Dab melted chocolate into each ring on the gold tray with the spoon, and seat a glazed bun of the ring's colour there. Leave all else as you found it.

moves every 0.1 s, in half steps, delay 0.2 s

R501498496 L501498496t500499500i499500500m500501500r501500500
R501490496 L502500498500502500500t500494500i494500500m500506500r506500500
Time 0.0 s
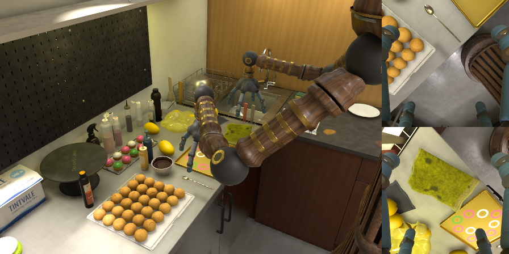C530 R577706661500600500447500415195t500390679i609500679m500609679r391500679e671640615 L511700534500600500552500585196t500610679i610500679m500390679r390500679e527635431

R501478496 L502500498500508500500t500488500i488500500m500512500r512500500
R502456498 L502500500500516500500t500489500i488500500m500511500r512500500
R502434498 L502502500500524502500t500492500i489500500m500511500r511500500
R500418498 L502504502500532502500t500495500i489500500m500511500r511500500
R499412496 L503504505500540502500t500495500i489500500m500511500r511500500e480476510
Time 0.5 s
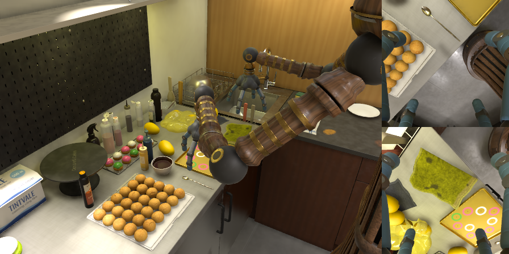C530 R577697662500600500447500415195t500390679i609500679m500609679r391500679e671638617 L512700535499600500562501578173t500596679i595500679m500404679r405500679e525634431

R499412496e500454543 L503506505500544500500t500494500i489500500m500511500r511500500
R500410498e512428562 L503506505500546500500t500493500i489500500m500511500r511500500
R508412491e521412568 L503506505500546502500t500492500i489500500m500511500r511500500
R514416480e530408561 L503504505500546502500t500491500i489500500m500511500r511500500
R528436461e543418550 L505506505500546502500t500491500i488500500m500512500r512500500
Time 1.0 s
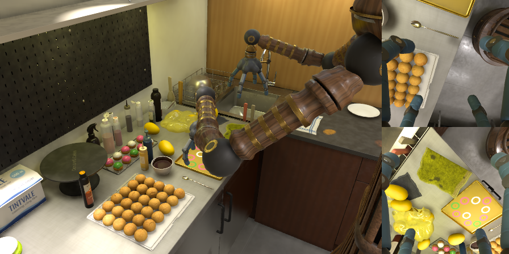C530 R577673661500600501447501415195t500390679i609500679m500609679r391500679e675624629 L512702537498600499589502545145t500586679i578500679m500422679r422500679e520628433

R541462439498502500500e556430536 L503506505500546502500t500491500i488500500m500512500r512500500
R549484428e562436527 L503506505500546500500t500491500i488500500m500512500r512500500
R552494425e559456512 L503504505500546500500t500491500i488500500m500512500r512500500
R552500423496502499500e554466505 L505506505500546502500t500489500i488500500m500512500r512500500
R552500423e549472502 L503506505500546502500t500488500i488500500m500512500r512500500
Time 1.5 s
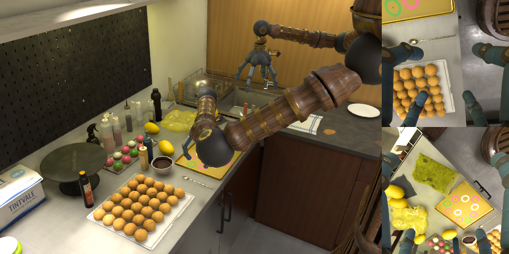C530 R588663646500600501446501416195t500390679i609500679m500609679r391500679e692606638 L513704540496600500600504501113t500571679i560500679m500439679r440500679e516621436

R552500425498502500500e544492493 L503506505500546502500t500488500i487500500m500513500r513500500
R552500425e542512484 L503506505498546502500t500487500i487500500m500513500r513500500
R552500423498502500500e538506485 L503506505498546502500t500487500i487500500m500513500r513500500
R552500423e537476497 L503504505500546500500t500487500i487500500m500513500r513500500
R550500424e535476497 L503504505500546500500t500487500i487500500m500513500r513500500
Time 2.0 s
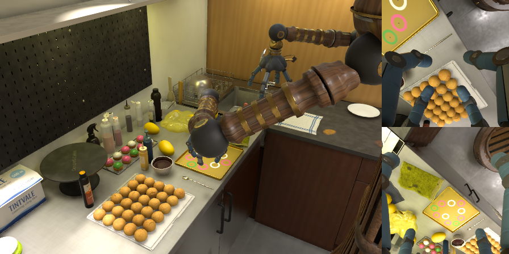C530 R602663626500600501445501417195t500390679i609500679m500609679r391500679e706604635 L514706542494600500590505457074t500551679i541500679m500458679r459500679e512616439

R549500428496502499500e531498488 L503506505500546502500t500487499i487500499m500513499r513500499
R538500442 L503506505500546502500t500487499i487500499m500513499r513500499
R526500460 L503506507500546502500t500487500i494500500m500506500r506500500
R515500478 L503506507500546502500t500489500i495500500m500505500r505500500
L503506505500546500500t500497500i498500499m500502499r502500499e491478516
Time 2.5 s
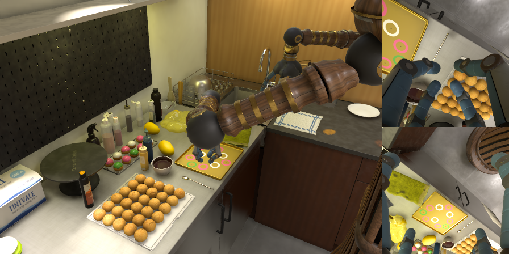C530 R614663609499600500444500417195t500390679i609500679m500609679r391500679e715602632 L514708544493600502562506422035t500530679i523500679m500476679r476500679e509611442

L503504505498542500500t500494496i487500494m500514494r513500494
L502504502500534502500t500497500i499500500m500502500r501500500
R501498496 L502502500500524502500t500497499i496500498m500504498r504500498
L502500498500516500500t500491496i488500493m500512493r512500493
L502500498500508500500t500500501i503500502m500496502r497500502
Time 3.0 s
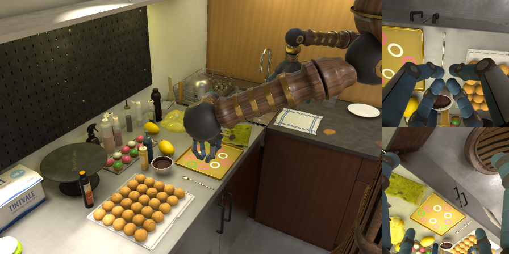C530 R614664609500600500444500417195t500390679i609500679m500609679r391500679e716602632 L515710546493600503530505405020t500522678i517500677m500483677r483500677e508606445

L501500496t500500501i500500501m500500501r500500501
Lt500495498i493499496m500508496r507499496
Lt500501501i503500501m500498501r497500501
Li508500504m500492504r492500504
Lt500504503m500491504
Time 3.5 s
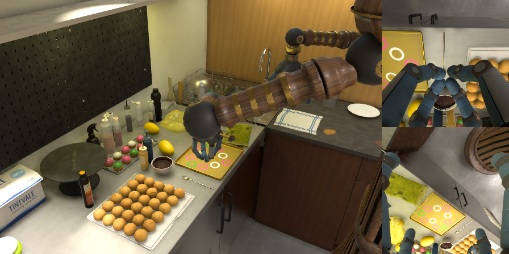C530 R614663609500600500444500417195t500390679i609500679m500609679r391500679e716602632 L515710546493600504526505404009t500516676i512501675m500488675r488501674e508606445

hold
R502496492 L503496495
hold
hold
hold
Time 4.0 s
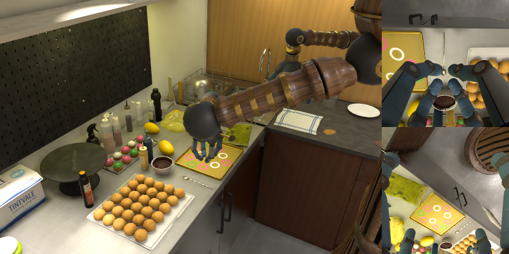C530 R614663608500600500444500417195t500390679i609500679m500609679r391500679e716602632 L515710546493600504527505404022t500521679i521500679m500479679r479500679e507606445

R501502496 L501504496
R501512496e493514503 L501514496e499512504
R500526498e493528503 L500526498e499526504
R500538498e493540503 L500536498e501538504
R500546498e496544501 L500546498e503546505
R501548496e496546499 L501550496e503548505
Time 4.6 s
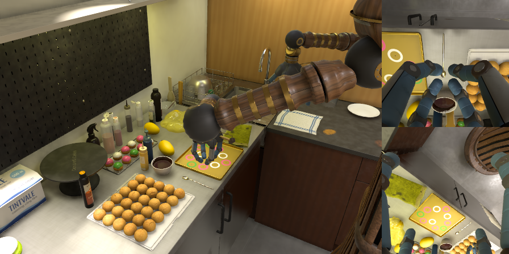C530 R614668608500600500444500417195t500390679i609500679m500609679r391500679e715607632 L515715546493600504527505404022t500521679i521500679m500479679r479500679e507611445

R501542496e496544501 L501542496e502544502
R503540496e496542501 L500540498e502542502
R503538496e496542501 L500540498e501542504
R501538496e493542503 L502538498e501542504
R500540498e493542503 L502538498e502542502
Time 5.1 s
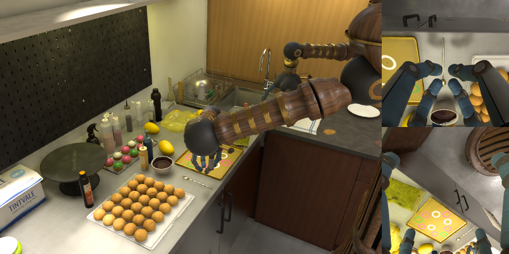C530 R614681608500600500444500417195t500390679i609500679m500609679r391500679e716620631 L515728546493600504527505404022t500521679i521500679m500479679r479500679e508624445

R500538498e493540503 L501538496e500540502
R501536496e493540503 L501538496e500540502
R501538496e493542503 L500538498e501542504
R501536496e493542503 L500536498e499540504
R500528498e493538505 L500528498e498536502
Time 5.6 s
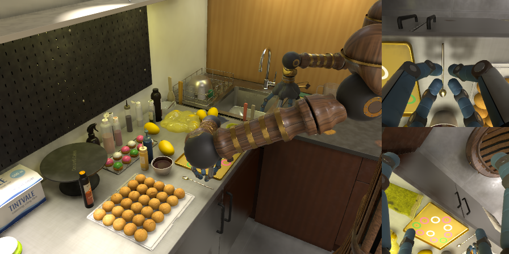C530 R614691608500600500444500417195t500390679i609500679m500609679r391500679e716629631 L515738546493600504527505404022t500521679i521500679m500479679r479500679e508633445

R500516498e493524505 L501516496e498524502
hold
hold
hold
hold
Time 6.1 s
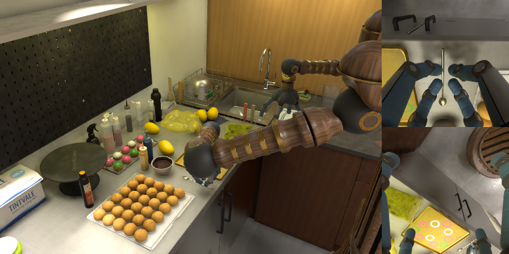C530 R614698608500600500444500417195t500390679i609500679m500609679r391500679e715636632 L515744546493600504527505404022t500521679i521500679m500479679r479500679e507640445

hold
L500502500
L500504502
L499504504
L499506506
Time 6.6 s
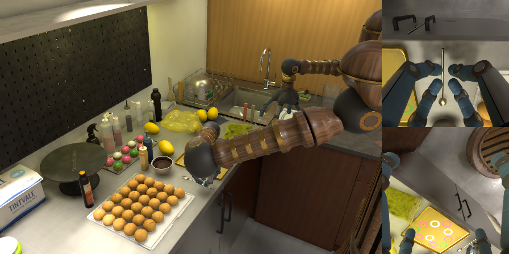C530 R614698608500600500444500417195t500390679i609500679m500609679r391500679e715636632 L515745546493600503527505404022t500521679i521500679m500479679r479500679e507640445

L499506504
L500508502
L500508502502498500500
L500510500
L500510498
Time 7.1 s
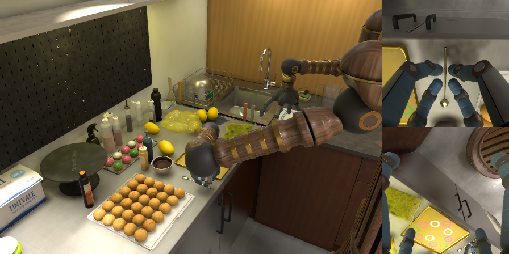C530 R614698608500600500444500417195t500390679i609500679m500609679r391500679e715636632 L514747548493600504527506404022t500521679i521500679m500479679r479500679e508642447

L501508496
L501508496
L501510496
L500510498
L500510498
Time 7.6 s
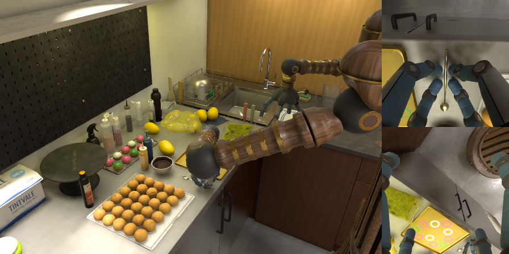C530 R614698608500600500444500417195t500390679i609500679m500609679r391500679e715636632 L514750548493600504527506404022t500521679i521500679m500479679r479500679e509644447

L501498496
Lt500501501
hold
L500500498
hold
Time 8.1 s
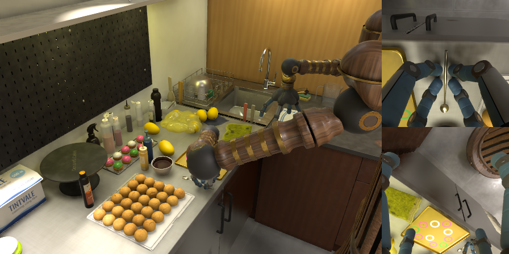C530 R614698608500600500444500417195t500390679i609500679m500609679r391500679e715637632 L514750548493600504527506404022t500520679i521500679m500479679r479500679e509644447

hold
L500504498t500497500i496500500m500503500r504500500
L501508496t500495500i495500500m500505500r505500500
Lt500495500i495500500m500505500r506500500
L501506496500500500500t500496500i495500500m500506499r506500499
Lt500496501i496500501m500506500r506500500
Lt500496501i496500501m500505500r506500500
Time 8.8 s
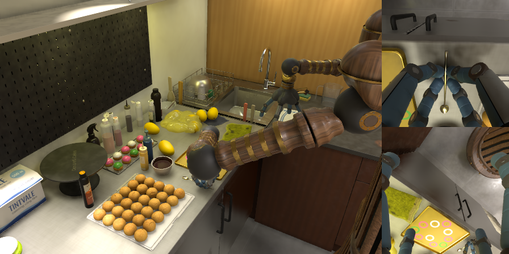C530 R614698608500600500444500417195t500390679i609500679m500609679r391500679e715636632 L515751548493600504527506404011t500514678i515500678m500484679r484500679e509644447

L498506498t500496501i496500501m500505500r506500500
Lt500494500i499500500m500507499r507500499
Lt500498498i497500498m500504498r505500497
Lt500495496i492500495m500508495r509501494
Lt500495496i490500495m500509494r511501493
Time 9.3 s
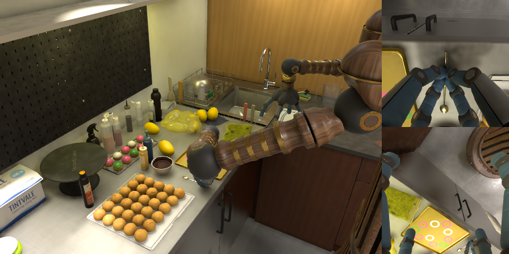C530 R614698608500600500444500417195t500390679i609500679m500609679r391500679e715637632 L515750547494600504527505404002t500510680i511500680m500488681r489499681e509644447

Lt500494497
hold
hold
L501502496
L501496496
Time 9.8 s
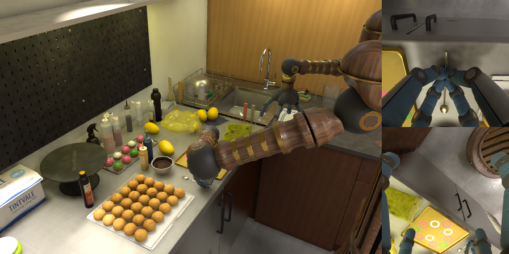C530 R614698608500600500444500417195t500390679i609500679m500609679r391500679e715637632 L514750548493600504527505404000t500509679i510501679m499490679r489499680e509644447

L498490498m501508495
L498484498t500494497i491499495m502510495r512502494
L501476496t500493496i490499494m502511494r513502493
L503470496t500492496i489499493m501512493r514502492
L502472498t500492495i487499492m501514492r515502491
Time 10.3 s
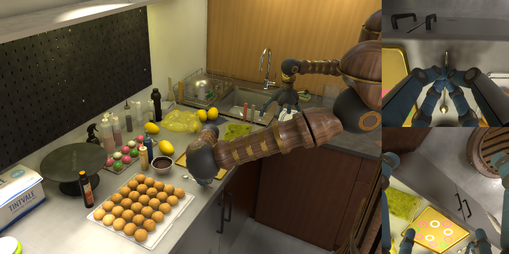C530 R614698608500600500444500417195t500390679i609500679m500609679r391500679e715637632 L514747547493600504527505404000t500508679i509501679m499489679r490498680e509643446

L500478498t500491494i486499491m501515491r517502490
L500488498t500490494i485499491m501516490r518502490
Lt500489494i484499490m501517489r519502489
Lt500489493i483499489m501518488r520502487
Lt500488493i481499489m501520488r521502487
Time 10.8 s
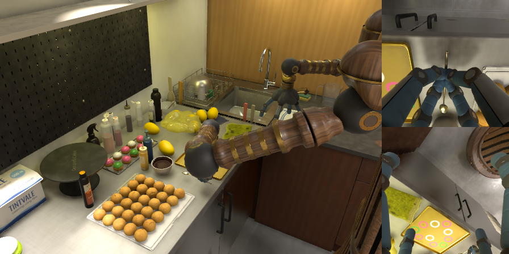C530 R614698608500600500444500417195t500390679i609500679m500609679r391500679e715636632 L514743548493600504527506404000t500508678i509501679m499490679r490498680e508641446

L502496498t500487492i480499487m501521487r522502486
L500486498t500487492i479499487m501522486r523502485e495488505
L500470498t500486491i479499485m501523485r524502484
L500450498t500485490i477499484m501524484r525502483
L501436496t500484490i476499484m501525483r526502483
